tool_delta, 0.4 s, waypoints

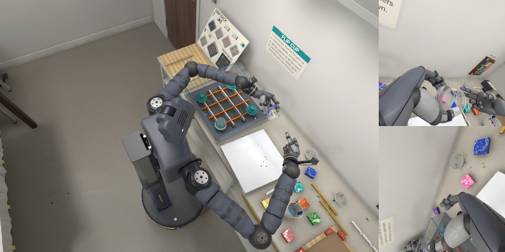R 516 1043 527, -5 -3 100, 62 78 5, 82, tips 15 -2 125, 24 95 126, 6 95 125, -10 41 65, -21 39 59. L 438 1017 675, 28 38 -88, -95 -3 -32, 49, tips 15 -9 124, 24 -74 125, 7 -73 125, -10 -42 58, -22 -41 52. Base. Camera 1274, 0 87 50, 100 0 0

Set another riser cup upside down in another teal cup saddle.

R539559433462479483501t500500500i500500500m500501501r500499501l500500501 L455492457498453505485t501492500i500503499m500503499r500500500l500500500 B500500500
